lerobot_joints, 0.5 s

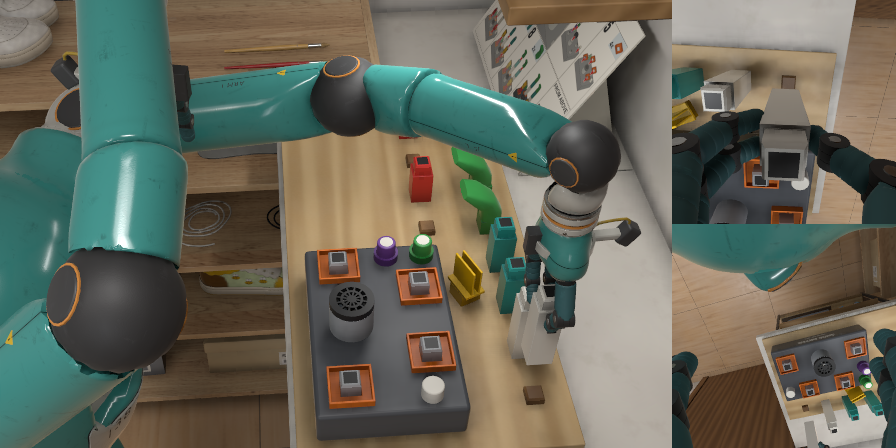R joints 153 37 -58 95 139 -106 18, 216 44 401, 0 0 -100, 0 100 0, 126, tips 0 -75 146, 12 74 147, -12 74 147. L joints 120 35 -74 44 -84 101 -42, 638 109 186, 1 0 -100, 21 -98 0, 26, tips 0 22 145, 12 -21 146, -12 -21 147. Torso joints 430. Base. Camera 495 -622 1030, -10 70 -71, 99 14 0
{"right_j1.pos": 153.3, "right_j2.pos": 36.8, "right_j3.pos": -58.1, "right_j4.pos": 94.5, "right_j5.pos": 139.2, "right_j6.pos": -106.3, "right_j7.pos": 18.0, "right_grip.pos": 100, "right_thumb_x.pos": 0.0, "right_thumb_y.pos": -74.9, "right_thumb_z.pos": 145.6, "right_index_x.pos": 11.5, "right_index_y.pos": 73.6, "right_index_z.pos": 146.7, "right_middle_x.pos": -11.5, "right_middle_y.pos": 73.6, "right_middle_z.pos": 146.7, "left_j1.pos": 119.7, "left_j2.pos": 35.2, "left_j3.pos": -73.7, "left_j4.pos": 44.0, "left_j5.pos": -83.8, "left_j6.pos": 101.3, "left_j7.pos": -41.9, "left_grip.pos": 21, "left_thumb_x.pos": 0.0, "left_thumb_y.pos": 22.1, "left_thumb_z.pos": 144.9, "left_index_x.pos": 11.5, "left_index_y.pos": -21.3, "left_index_z.pos": 146.3, "left_middle_x.pos": -11.5, "left_middle_y.pos": -21.0, "left_middle_z.pos": 146.5, "t1.pos": 429.8, "forward.pos": 0.0, "left.pos": 0.0, "turn_left.pos": 0.0}

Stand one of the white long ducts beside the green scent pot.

{"right_j1.pos": 153.3, "right_j2.pos": 36.8, "right_j3.pos": -58.1, "right_j4.pos": 94.5, "right_j5.pos": 139.2, "right_j6.pos": -106.3, "right_j7.pos": 18.0, "right_grip.pos": 100, "right_thumb_x.pos": 0.0, "right_thumb_y.pos": -74.9, "right_thumb_z.pos": 145.6, "right_index_x.pos": 11.5, "right_index_y.pos": 73.6, "right_index_z.pos": 146.8, "right_middle_x.pos": -11.5, "right_middle_y.pos": 73.6, "right_middle_z.pos": 146.8, "left_j1.pos": 123.0, "left_j2.pos": 55.4, "left_j3.pos": -74.4, "left_j4.pos": 74.0, "left_j5.pos": -74.2, "left_j6.pos": 104.3, "left_j7.pos": -29.5, "left_grip.pos": 9, "left_thumb_x.pos": 0.0, "left_thumb_y.pos": 1.3, "left_thumb_z.pos": 137.0, "left_index_x.pos": 11.5, "left_index_y.pos": -4.4, "left_index_z.pos": 140.4, "left_middle_x.pos": -11.5, "left_middle_y.pos": -4.5, "left_middle_z.pos": 140.2, "t1.pos": 429.9, "forward.pos": 0.0, "left.pos": 0.0, "turn_left.pos": 0.0}
